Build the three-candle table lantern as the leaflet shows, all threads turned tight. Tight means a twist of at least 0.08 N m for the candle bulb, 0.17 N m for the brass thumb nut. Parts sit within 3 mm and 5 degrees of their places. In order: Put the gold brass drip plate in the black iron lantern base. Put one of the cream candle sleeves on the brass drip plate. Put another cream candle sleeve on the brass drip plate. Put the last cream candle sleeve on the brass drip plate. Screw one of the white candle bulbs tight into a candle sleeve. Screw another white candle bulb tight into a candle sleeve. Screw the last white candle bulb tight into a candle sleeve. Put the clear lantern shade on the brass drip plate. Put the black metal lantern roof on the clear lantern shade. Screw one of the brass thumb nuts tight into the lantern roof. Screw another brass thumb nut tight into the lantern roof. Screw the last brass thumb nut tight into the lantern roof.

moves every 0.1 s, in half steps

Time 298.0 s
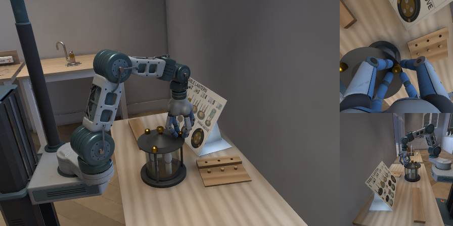C525 R507650518500600500560500420032t500475657i525500657m500525658r475500658e454563474

R499500502500380500500
R500502500500380500500
R501500498500382500500
R500500500500382500500
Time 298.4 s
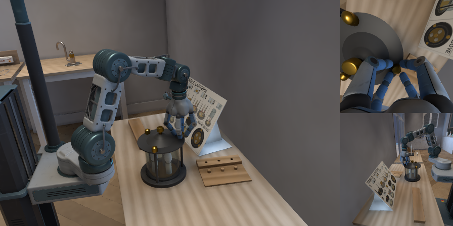C525 R507650518500600500600500495032t500475657i525500657m500525658r475500658e454562473

R499500502500380500500
R500500500498380499500
R500500500498380499500e500508500
R500500500500382500500
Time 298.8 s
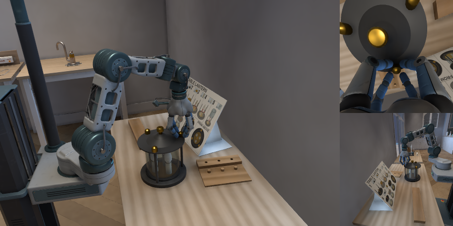C525 R507650518500600500568500573032t500475657i525500657m500525658r475500658e454563474

R500500500500382500500
R502500501500380500500
R500500500500380500500
R498498499500382500500
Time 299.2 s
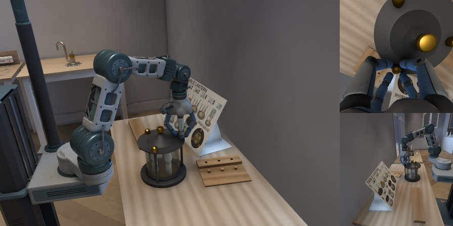C525 R507650518500600500487500599032t500475657i525500657m500525658r475500658e454563473

R500498500500382500500
R499500502498380499500
R500500500500380500500
R500500500500380500500
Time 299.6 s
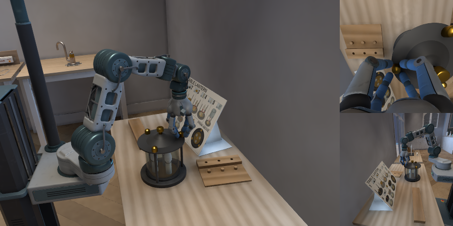C525 R507650518500600500416500554032t500475657i525500657m500525658r475500658e455563474

R500500500501382498500e497506497
R500500500501382498500
R499500497500388500500
R500500500500428500500
